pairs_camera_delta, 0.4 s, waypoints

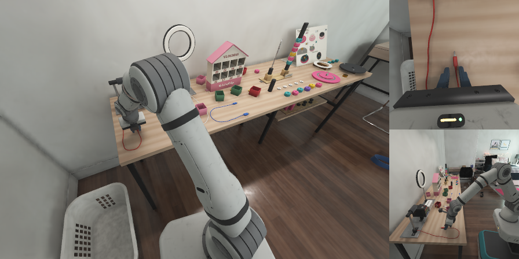R -310 -1 814, -16 43 89, 90 -31 32, 22. Camera 608, 0 -70 -72

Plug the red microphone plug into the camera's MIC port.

position x=-2 y=+5 z=+11
